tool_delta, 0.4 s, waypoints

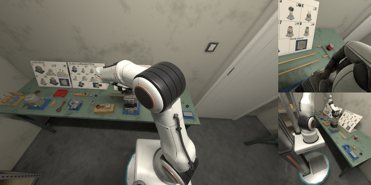R -101 600 520, 1 100 1, 86 -1 51, 0, tips 25 54 154, 27 77 157, 9 64 90, -15 61 80, -31 59 72. Base. Head 3 49. Camera 1634, 0 76 65, 100 0 0

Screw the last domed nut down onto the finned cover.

R500500502482492565500t501511496i500491494m500500500r500500500l501500500 B500500500
